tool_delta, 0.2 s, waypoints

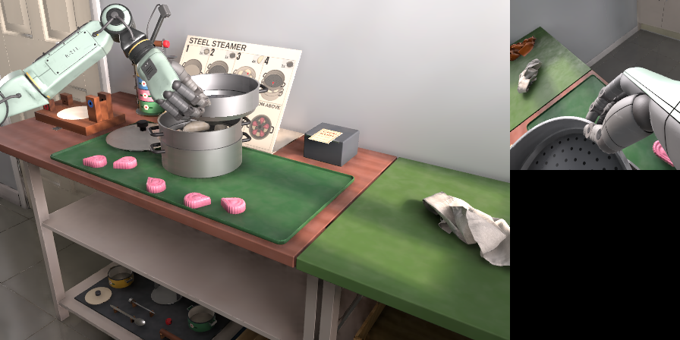R -119 341 1089, 71 64 29, 12 29 -95, 0, tips 22 47 147, 28 64 145, 6 67 144, -16 60 138. Camera 558, 0 43 90, 100 -1 0

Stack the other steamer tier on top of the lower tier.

R453474485499501503500t504528486i499488495m500490495r501496498
